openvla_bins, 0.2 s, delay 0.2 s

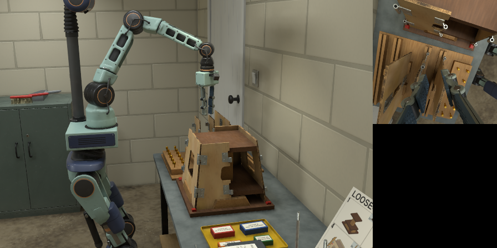R 100 -66 1934, 2 97 25, -75 18 -64, 28. Base. Camera 742, -2 -97 -25

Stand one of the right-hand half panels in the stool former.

117 133 144 123 160 133 52 128 128 128
